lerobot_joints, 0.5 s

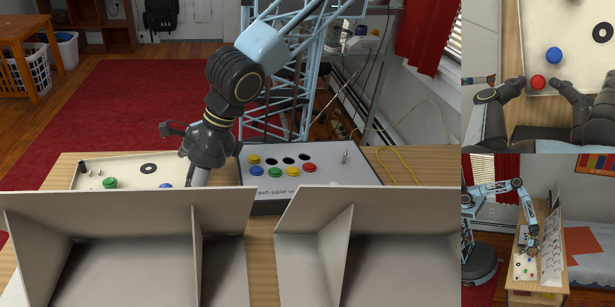R joints -22 74 -55 92 63 37 122, 782 -260 37, 9 -34 -94, -99 -9 -6, 43, tips 0 -35 176, 30 125 157, 0 32 178, -30 125 157. Torso joints 584. Camera 1319 -152 537, -81 -3 -59, -4 100 0
{"j1.pos": -22.0, "j2.pos": 74.1, "j3.pos": -55.2, "j4.pos": 92.0, "j5.pos": 62.7, "j6.pos": 36.6, "j7.pos": 122.3, "grip.pos": 28, "thumb_x.pos": 0.0, "thumb_y.pos": -34.5, "thumb_z.pos": 176.0, "index_x.pos": 30.3, "index_y.pos": 124.6, "index_z.pos": 157.1, "middle_x.pos": 0.0, "middle_y.pos": 32.1, "middle_z.pos": 177.8, "ring_x.pos": -30.3, "ring_y.pos": 124.8, "ring_z.pos": 157.0, "t1.pos": 584.0}

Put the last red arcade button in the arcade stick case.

{"j1.pos": -22.1, "j2.pos": 74.4, "j3.pos": -55.5, "j4.pos": 91.8, "j5.pos": 62.6, "j6.pos": 37.0, "j7.pos": 123.5, "grip.pos": 14, "thumb_x.pos": 0.0, "thumb_y.pos": -21.8, "thumb_z.pos": 176.0, "index_x.pos": 30.3, "index_y.pos": 124.7, "index_z.pos": 157.4, "middle_x.pos": 0.0, "middle_y.pos": 20.7, "middle_z.pos": 177.8, "ring_x.pos": -30.3, "ring_y.pos": 124.8, "ring_z.pos": 157.2, "t1.pos": 584.0}
